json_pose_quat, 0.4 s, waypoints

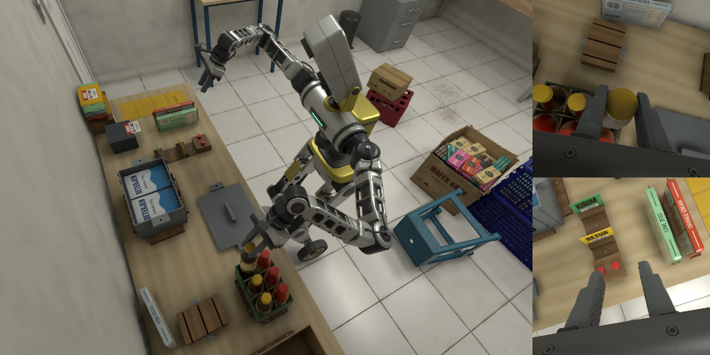R 457 -351 295, 53 -3 -85, -7 -100 -1, 37. L 541 366 280, 61 7 -79, 12 -99 0, 29. Base. Camera 694 647 1067, -31 -50 -81, -91 41 9
{"right": {"position": [0.457, -0.351, 0.295], "rotation": [0.007, 0.961, -0.035, 0.274], "gripper": 0.037}, "left": {"position": [0.541, 0.366, 0.280], "rotation": [0.020, -0.944, -0.058, -0.323], "gripper": 0.029}, "base": [0.000, 0.000, 0.000]}

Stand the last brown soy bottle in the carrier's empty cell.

{"right": {"position": [0.457, -0.352, 0.295]}, "left": {"position": [0.540, 0.368, 0.217], "rotation": [0.021, -0.944, -0.059, -0.323], "gripper": 0.019}}
